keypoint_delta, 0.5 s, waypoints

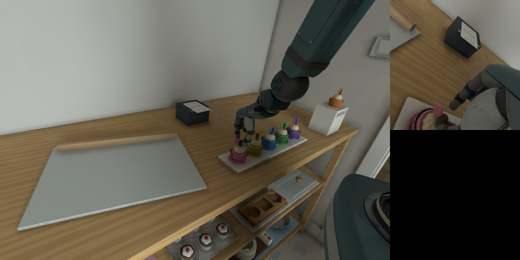R 171 305 536, 0 100 0, -29 0 96, 15, tips 15 25 124, 15 68 125, 6 43 70. Base. Camera 1213, 3 47 88, 100 -7 0

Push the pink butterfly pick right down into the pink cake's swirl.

R512496520500500495500500505t500500500i500500500m500500504 B500500500
